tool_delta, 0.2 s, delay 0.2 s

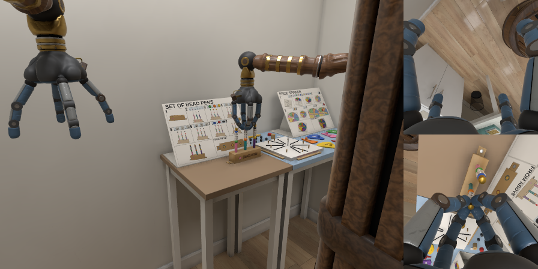R 196 264 1017, 0 100 -1, -9 1 100, 8, tips 0 -14 179, 15 0 178, 0 14 179, -14 0 179. L -359 135 587, 0 100 0, 79 0 62, 195, tips 0 110 179, 110 0 179, 0 -110 179, -110 0 179. Base. Camera 1225, -1 28 96, 100 2 0

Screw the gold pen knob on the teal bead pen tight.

R500500500499500600492t500504498i496500498m500495497r506500497 L500500500 B500500500
